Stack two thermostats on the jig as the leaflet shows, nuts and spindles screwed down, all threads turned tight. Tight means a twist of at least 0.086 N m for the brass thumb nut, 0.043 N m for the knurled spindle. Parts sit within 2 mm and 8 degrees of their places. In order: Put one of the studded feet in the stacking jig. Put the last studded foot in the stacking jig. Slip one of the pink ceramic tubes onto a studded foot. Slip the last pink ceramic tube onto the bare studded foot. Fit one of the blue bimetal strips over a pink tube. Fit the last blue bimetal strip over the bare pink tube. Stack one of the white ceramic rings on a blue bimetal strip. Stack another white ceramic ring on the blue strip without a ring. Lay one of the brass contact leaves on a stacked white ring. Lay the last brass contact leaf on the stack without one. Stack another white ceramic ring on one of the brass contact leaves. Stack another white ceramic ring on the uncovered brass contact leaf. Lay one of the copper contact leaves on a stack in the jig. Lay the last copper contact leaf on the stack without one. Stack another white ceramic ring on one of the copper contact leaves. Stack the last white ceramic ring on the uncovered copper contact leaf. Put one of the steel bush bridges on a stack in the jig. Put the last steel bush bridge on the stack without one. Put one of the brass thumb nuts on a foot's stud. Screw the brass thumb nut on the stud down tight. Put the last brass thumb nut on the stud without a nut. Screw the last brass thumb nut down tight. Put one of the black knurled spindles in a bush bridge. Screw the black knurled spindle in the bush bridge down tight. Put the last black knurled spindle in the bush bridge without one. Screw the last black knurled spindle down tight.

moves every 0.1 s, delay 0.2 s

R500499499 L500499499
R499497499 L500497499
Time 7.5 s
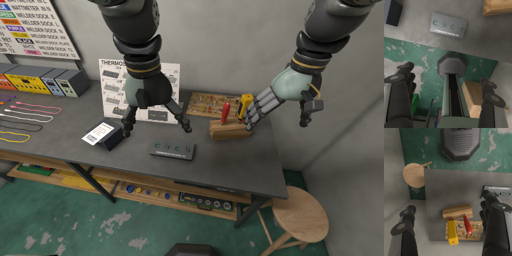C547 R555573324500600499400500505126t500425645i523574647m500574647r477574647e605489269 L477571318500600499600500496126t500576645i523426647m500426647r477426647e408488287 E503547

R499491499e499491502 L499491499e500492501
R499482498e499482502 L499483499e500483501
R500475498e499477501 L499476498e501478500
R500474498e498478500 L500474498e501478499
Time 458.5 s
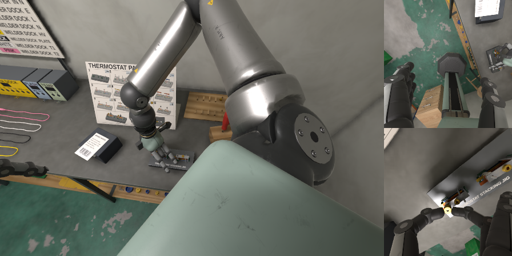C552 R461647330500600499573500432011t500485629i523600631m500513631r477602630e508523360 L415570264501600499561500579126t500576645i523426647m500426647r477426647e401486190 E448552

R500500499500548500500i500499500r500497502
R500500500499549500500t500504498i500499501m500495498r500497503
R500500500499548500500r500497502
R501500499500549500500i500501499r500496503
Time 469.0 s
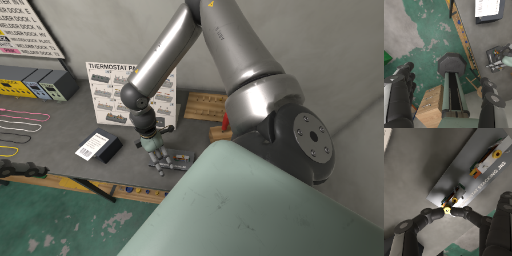C552 R462647330500600500551500414009t500484629i523600631m500511631r477602629e508524360 L415570264501600499561500579126t500576645i523426647m500426647r477426647e401486190 E448552

R500500500499548501500i500501499
R500500499500547500500r500497502
R500500499500548500500m500495498r500498502e498501500
R500500499499548500500
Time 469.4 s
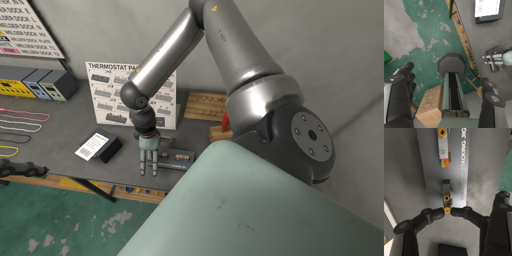C552 R461647330500600499481499402009t500485629i523595635m500512630r477597634e510528362 L415570264501600499561500579126t500576645i523426647m500426647r477426647e401486190 E448552

R501500499499549500500e498499499
R501500499499549500500r500502499
R501500499500548500500e498500500
R501500499500549500500
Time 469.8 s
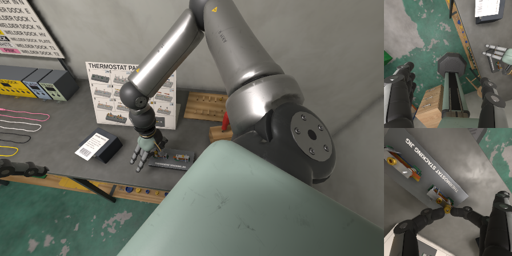C552 R461647330500600500420500439009t500485629i523595636m500512630r477596635e510528362 L415570264501600499561500579126t500576645i523426647m500426647r477426647e401486190 E448552

R501500499499548500500e500500500
R501500499499548500500
R501500499500545500500e499500500
R501500499500532500500
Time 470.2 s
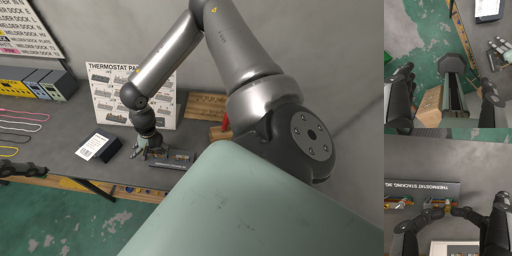C552 R461647330500600499400500508009t500485629i523595636m500512630r477596635e510528362 L415570264501600499561500579126t500576645i523426647m500426647r477426647e401486190 E448552

R501500499500517500500
R501500499500507500500
hold
hold
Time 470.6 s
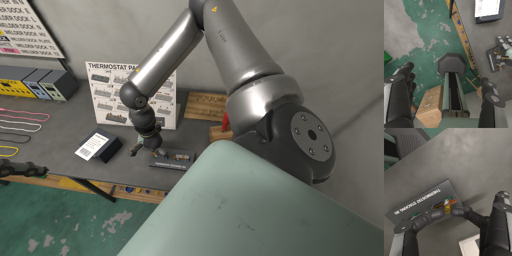C552 R461647330500600500416500554009t500485629i523595636m500512630r477596635e510528362 L415570264501600499561500579126t500576645i523426647m500426647r477426647e401486190 E448552

Rt500502499i500502498m500496498
R501500499500499500500t500501500i500501499m500499500r500501500
R501499499500498500500t500499500i500501499m500501500
R500499499500496501500
R500500499500490501500t500498500m500501500r500499501
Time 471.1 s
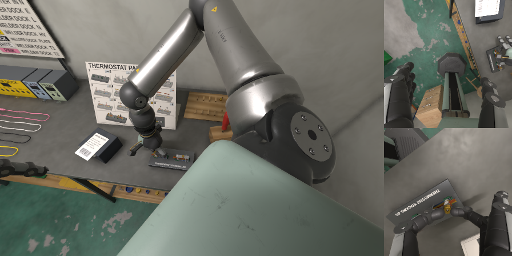C552 R461647330500600500416500555009t500485629i523593637m500512630r477596635e510528362 L415570264501600499561500579126t500576645i523426647m500426647r477426647e401486190 E448552

R500500499500482500500t500498500i500503498m500502500r500500501
R500499499501467500500t500496500m500504500
R500499499501454500500t500497500m500504500
R500499499501447500500i500505496r500504497
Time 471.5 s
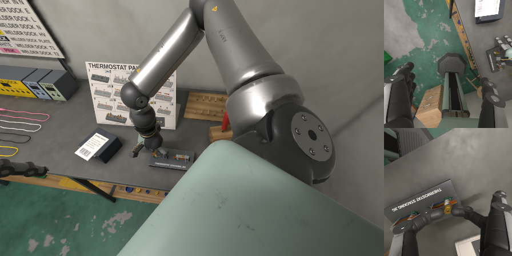C552 R461647330500600499409500541012t500484629i523592638m500513630r477596635e510527362 L415570264501600499561500579126t500576645i523426647m500426647r477426647e401486190 E448552

R500499499501447500500i500506495r500505496
R501499498501446500500
R501499499501447500500i500504496r500504496
R501499499501447500500i500504496r500504496e499501500
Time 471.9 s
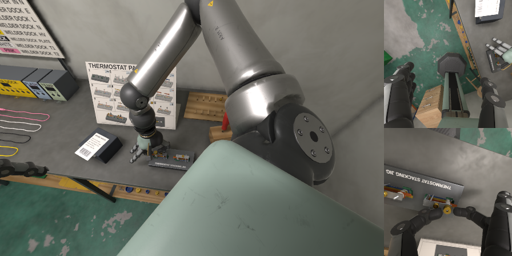C552 R461647330500600500405500468018t500481629i523597634m500517630r477597634e507523360 L415570264501600499561500579126t500576645i523426647m500426647r477426647e401486190 E448552

R501499499501446500500e503506503
R501499499500446500500i500506494r500503498
R501499499501446500500i500507494e497498498
R501499499501447500500r500504496e501503502
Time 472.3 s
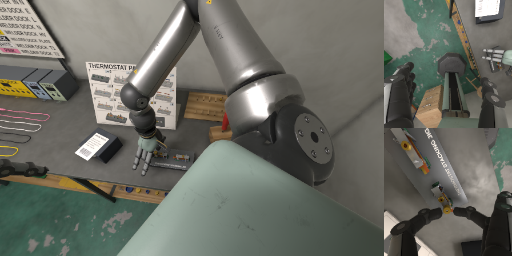C552 R461647330500600500457500410019t500481629i523598634m500517630r477598633e507522359 L415570264501600499561500579126t500576645i523426647m500426647r477426647e401486190 E448552

R501500499501447500500i500504496
R500500500501446500500i500501499r500502498e496497498
R500499500501449500500e501504502
R501499499501465500500
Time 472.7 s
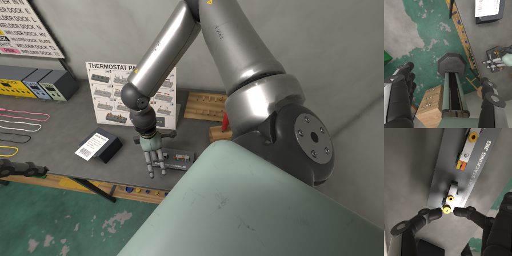C552 R462647330500600499536500407019t500481629i523603629m500517630r477602630e507522359 L415570264501600499561500579126t500576645i523426647m500426647r477426647e401486190 E448552

R501499499500482500500e502504502
R500499499500493500500
hold
hold
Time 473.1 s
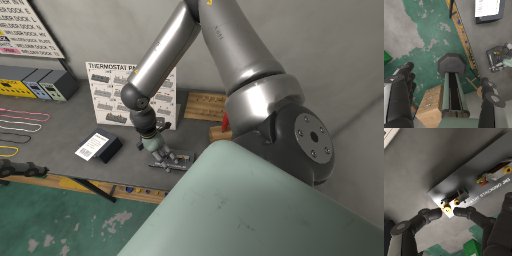C552 R461647330500600499579500438019t500481629i523603629m500517630r477603629e507523360 L415570264501600499561500579126t500576645i523426647m500426647r477426647e401486190 E448552

R501499499500501500500t500504500m500497500
R501499499500502500500t500505500m500495500
R501499499500505500500
R501499499500511500500t500504500m500495500
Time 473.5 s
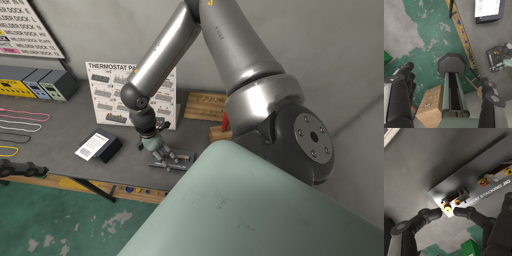C552 R461647330500600499579500439018t500481629i523603629m500517630r477603629e508523360 L415570264501600499561500579126t500576645i523426647m500426647r477426647e401486190 E448552

R501500499500526500500t500503500m500495500
R501500499500540500500t500499500m500499500
R501500499499546500500t500502498i500497502m500496497r500498502
R500501500499548500500i500496503m500496497r500495504e503511504
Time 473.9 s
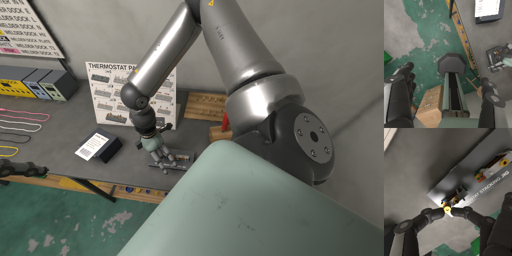C552 R461647330500600500565500424009t500485629i523603629m500512631r477603629e508524360 L415570264501600499561500579126t500576645i523426647m500426647r477426647e401486190 E448552

R501500500500548500500t500504498i500495505m500495498r500494505
R501500499500549500500i500496503r500494505
R501500499499548500500t500504498i500495504m500493497r500495504
R501500499499548500500t500505498i500495504r500495504e499502500
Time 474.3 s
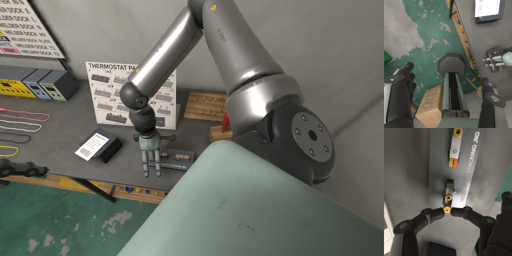C552 R461647330500600500498500400009t500485629i523599632m500512630r477599632e510527361 L415570264501600499561500579126t500576645i523426647m500426647r477426647e401486190 E448552

R501500499499547500500i500495504m500492496r500496503
R501500499500548500500t500506497i500495503m500491495r500496502e497500499
R501500499500549500500
R501500499499548500500t500507496i500497502m500489494r500496502e499500500
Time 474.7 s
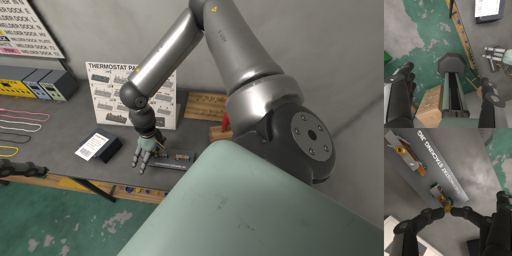C552 R461647330500600500433500426009t500485629i523594636m500512630r477593637e510528362 L415570264501600499561500579126t500576645i523426647m500426647r477426647e401486190 E448552

R501500499499548501500i500497502m500488494r500497502
R501500499500548500500t500508496i500496503m500488493r500496503e499500500
R501500499499549500500e498500499
R501501499499546500500i500496502m500486492r500496502
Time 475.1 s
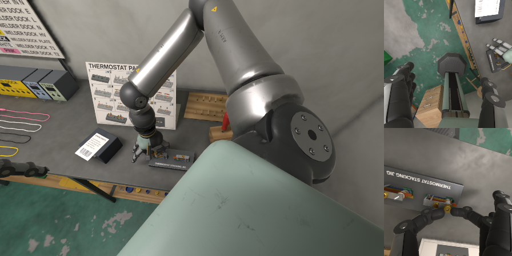C552 R461647330500600500401500489009t500485629i523589639m500512630r477588639e510528362 L415570264501600499561500579126t500576645i523426647m500426647r477426647e401486190 E448552

R500500499500531500500t500509495i500498501m500485491r500496502
R500500499500517500500i500498501r500496502
Rt500510494i500496502m500484490r500497502
R500500499500501501500
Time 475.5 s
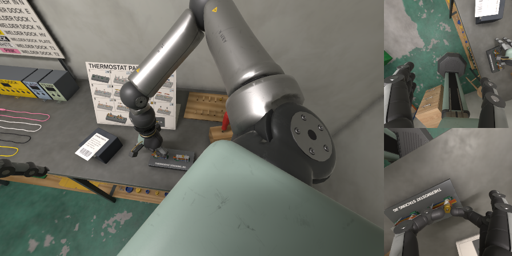C552 R461647331500600500414500550009t500485629i523584642m500512630r477584642e510528362 L415570264501600499561500579126t500576645i523426647m500426647r477426647e401486190 E448552

Ri500496502m500483490r500497501
R500500499500500500500
Ri500497501r500498501
hold
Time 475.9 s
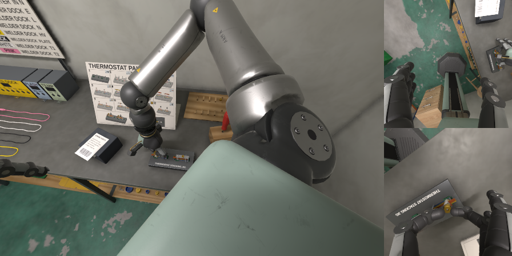C552 R461647330499600499417500555009t500485629i523581644m500512630r477580644e511528362 L415570264501600499561500579126t500576645i523426647m500426647r477426647e401486190 E448552

Rt500508496m500487493
Rt500503499i500501500m500495498
Rt500499500i500502499m500500501
R501500499501497500500m500501500r500500499
R501500499501495500500t500499500
R501500499500490500500t500498500m500502500
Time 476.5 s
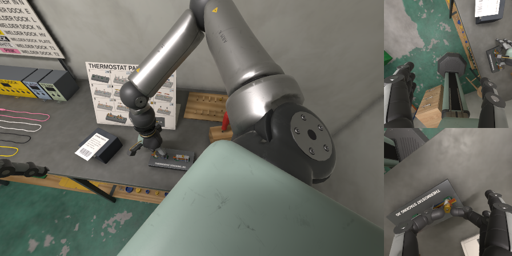C552 R461647330500600499417500556009t500485629i523579645m500512630r477579645e510528362 L415570264501600499561500579126t500576645i523426647m500426647r477426647e401486190 E448552

R500500499500482500500t500496500m500504500r500501500
R500499499500467500500t500496500m500506500
R500499499501453500500m500504500
R500499499501447500500t500499500i500510495r500511494
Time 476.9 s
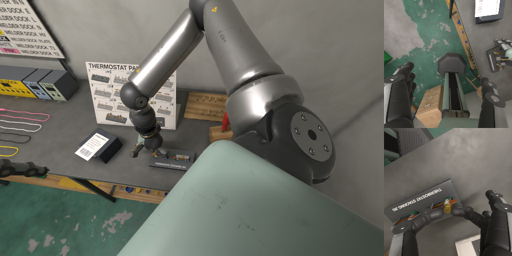C552 R461647330500600500409500542013t500483629i523580644m500514630r477579644e510528362 L415570264501600499561500579126t500576645i523426647m500426647r477426647e401486190 E448552

R500499498501447500500i500513492r500516491
R501499499501445500500i500514492r500516490
R500499499500447500500i500512492r500512491
R500499499500447500500i500510493r500508493e500500500
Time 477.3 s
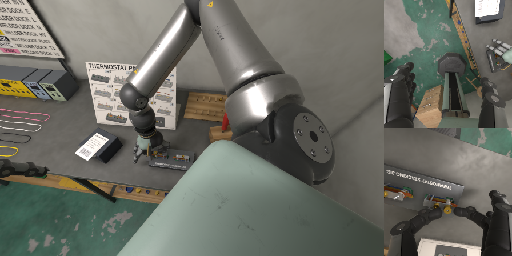C552 R461647330500600500405500468019t500481629i523587640m500517630r477588640e507524360 L415570264501600499561500579126t500576645i523426647m500426647r477426647e401486190 E448552

R501499499501447500500i500506495e503505503
R502499499501446500500r500503497
R501499499501446500500e497497498
R500499499501446500500i500501499e501503502
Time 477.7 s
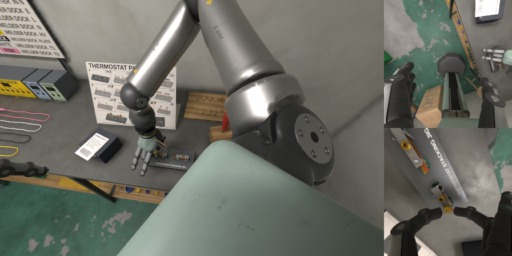C552 R461647330500600500457500410019t500480629i523601631m500517630r477600631e507523359 L415570264501600499561500579126t500576645i523426647m500426647r477426647e401486190 E448552

R501500499501446500500
R501500500501447500500r500500501e497497498
R501499500501450500500e502504502
R500499499500465500500r500500501
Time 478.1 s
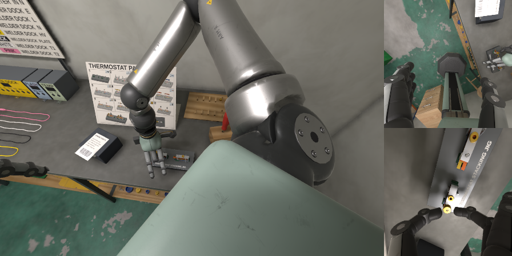C552 R462647330500600500536500407019t500480629i523602630m500517630r477602629e507522359 L415570264501600499561500579126t500576645i523426647m500426647r477426647e401486190 E448552

R500499499500483500500
R501499499500494500500
Ri500502498r500502498
hold
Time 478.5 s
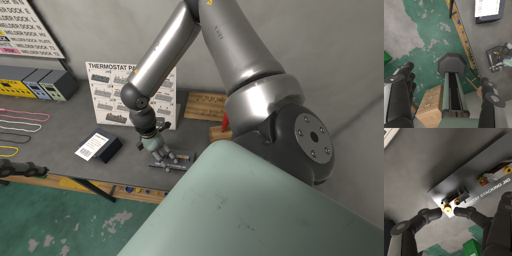C552 R461647330500600500579500438019t500480629i523601630m500517630r477601630e507523359 L415570264501600499561500579126t500576645i523426647m500426647r477426647e401486190 E448552

hold
Rt500504500m500497500r500502498
R500499499500502500500t500505500i500502498m500495500
R500499499500505500500
R500500499500511500500t500504500m500495500r500502498
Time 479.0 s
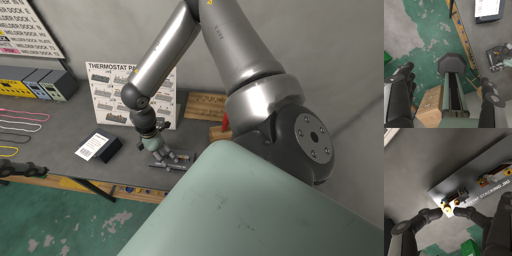C552 R462647330500600499579500439016t500482629i523601631m500516630r477601631e507522359 L415570264501600499561500579126t500576645i523426647m500426647r477426647e401486190 E448552

R501500499500526500500t500503500i500502498m500495500e502508503
R501499499500540500500t500498500m500498500
R501500500500546500500t500501498i500501499m500496497r500501499
R500500500500549500500t500502498i500499500r500499500
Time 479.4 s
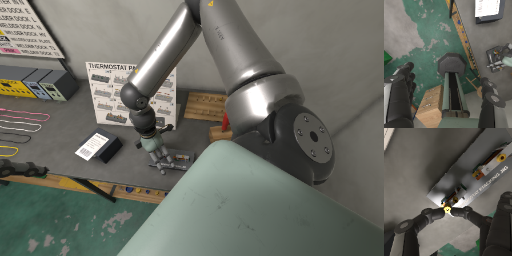C552 R461647330500600499559500419009t500485629i523600631m500512631r477600631e508524360 L415570264501600499561500579126t500576645i523426647m500426647r477426647e401486190 E448552

R500500499499549500500t500504498i500499501m500495498e504510504
R500500499499548500500r500499500
R501499499500548500500t500504498i500500499m500494497r500501499
R501500499500548500500t500505498i500499501m500493497r500502499e498500500
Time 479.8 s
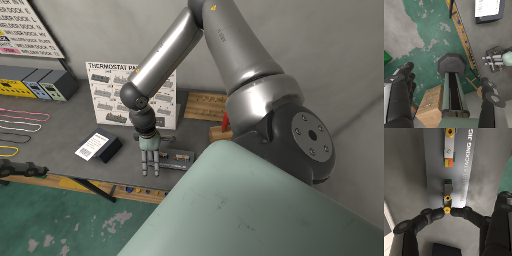C552 R461647330500600499490499401009t500485628i523597634m500511630r477596635e509527361 L415570264501600499561500579126t500576645i523426647m500426647r477426647e401486190 E448552

R501500499499549500500i500498502m500492496r500502498
R501500499499548500500t500506498i500495504m500491496r500501499e498500499
R501500499499548500500t500506497i500497502m500490495r500499501
R501500499500548500500t500507497r500495503e499500500
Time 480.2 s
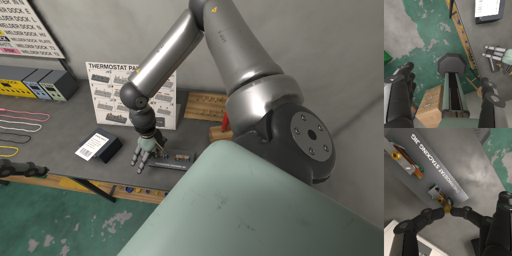C552 R461647330500600499426500433009t500485629i523596635m500511630r477595635e510528362 L415570264501600499561500579126t500576645i523426647m500426647r477426647e401486190 E448552

R501500499500548500500t500507496i500498501m500488494r500496503
R501500499499549500500i500496503m500488493r500497502e499500500
R501500499499549500500t500508496i500494504m500487493r500496502
R501500499500545500500e497500499
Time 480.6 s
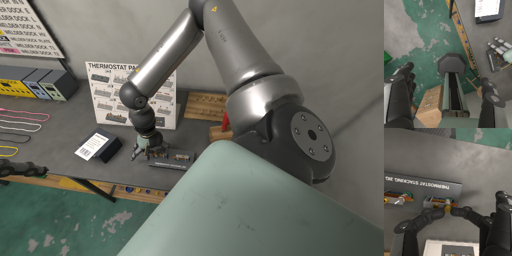C552 R461647330500600500400500499009t500485629i523593637m500512630r477592638e510528362 L415570264501600499561500579126t500576645i523426647m500426647r477426647e401486190 E448552

R501500499500532501500t500509495m500485492r500496503
R500500499500516501500i500497502m500485491r500494503
R500500499500506500500t500510494i500496502m500484490r500495503
hold
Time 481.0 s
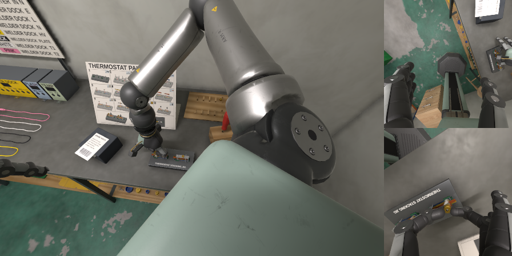C552 R461647331499600500415500552008t500485629i523588641m500511630r477588641e510528362 L415570264501600499561500579126t500576645i523426647m500426647r477426647e401486190 E448552

R500500499500500500500i500497501m500483490r500496502
Ri500496502r500497501
Rt500508495m500487492r500498501
Rt500503499i500501500m500495498r500502499
R501500499500498500500t500499500m500500501
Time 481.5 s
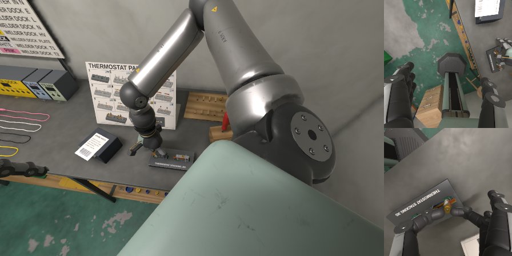C552 R461647331500600500417500556008t500485629i523582643m500511630r477580644e510528362 L415570264501600499561500579126t500576645i523426647m500426647r477426647e401486190 E448552

R501500499500497500500i500502499m500501500r500502499
R500500498500495500500t500498500
R500499498500490500500m500502500
R500499499500482500500t500496500m500504500
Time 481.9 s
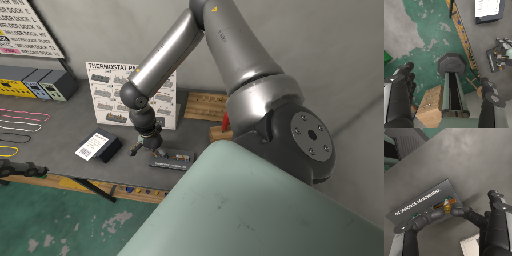C552 R461647331500600500416500554009t500485629i523583643m500512630r477582643e510528362 L415570264501600499561500579126t500576645i523426647m500426647r477426647e401486190 E448552

R500499499501467501500i500502499m500505500r500502499
R500499499501453501500i500510494r500511494
R501499499501447500500i500513492r500513491
R501499499501446500500i500511492r500511492
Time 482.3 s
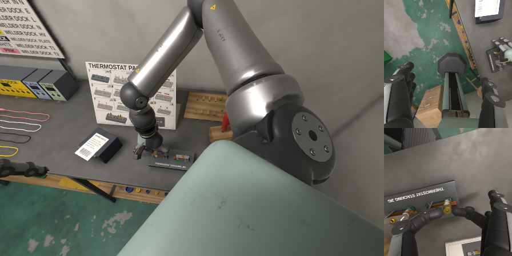C552 R461647330499600500402500518017t500481629i523585642m500516630r477584642e509526361 L415570264501600499561500579126t500576645i523426647m500426647r477426647e401486190 E448552

R500499499501446500500i500508493
R501499499501446500500i500507494r500505496e495493496
R501499499501447500500e499502500
R501499499501447500500e501505502
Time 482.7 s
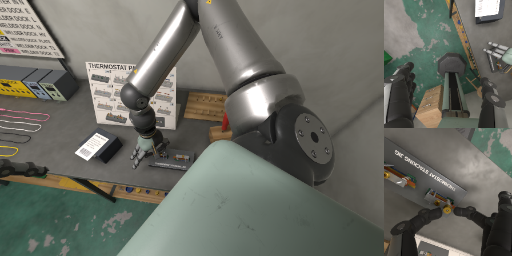C552 R461647330499600500419499441019t500481629i523598633m500517631r477593637e507522359 L415570264501600499561500579126t500576645i523426647m500426647r477426647e401486190 E448552

R501500499501447500500i500502499r500505496
R501500499501446500500e497498498
R501499499501446500500e502504502
R500499499501446500500r500504496
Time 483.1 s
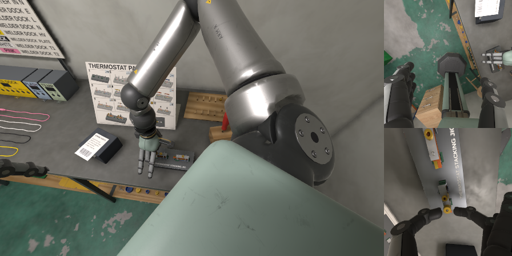C552 R461647330499600500486500401019t500481629i523603629m500517631r477597634e506522359 L415570264501600499561500579126t500576645i523426647m500426647r477426647e401486190 E448552

R501499500501447500500r500504496e497497498
R501499500501449500500i500502498e502504502
R501499499501465500500
R501500499500482500500e500504501
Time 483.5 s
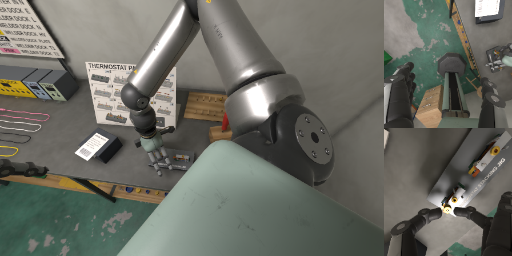C552 R462647330500600500561500421019t500480629i523601631m500517631r477599633e507521359 L415570264501600499561500579126t500576645i523426647m500426647r477426647e401486190 E448552

R500499499500493500500
hold
hold
hold
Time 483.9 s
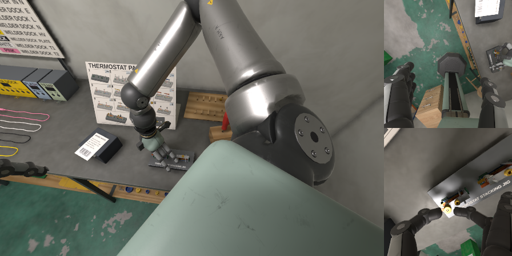C552 R461647330500600499580500440019t500480629i523601631m500517631r477599633e507523359 L415570264501600499561500579126t500576645i523426647m500426647r477426647e401486190 E448552

R501499499500501500500t500504500i500502498m500497500
R501499499500502500500t500505500m500495500
R500500499500505500500t500505500m500495500
R500500499500510500500t500504500m500495500
R500499499500525500500t500503500m500495500
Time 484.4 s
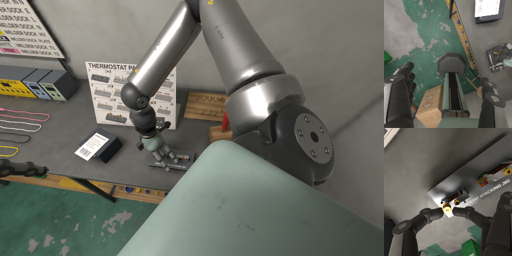C552 R462647330500600499578500438013t500484629i523600631m500514631r477599633e508523360 L415570264501600499561500579126t500576645i523426647m500426647r477426647e401486190 E448552

R501499499500541500500t500500499i500502498m500497498
R501500500499547500500t500501498i500500499m500495497r500502498e505511505
R501500499499548500500t500504498i500499500m500494497r500501499
R501500499500547500500t500504498i500499500
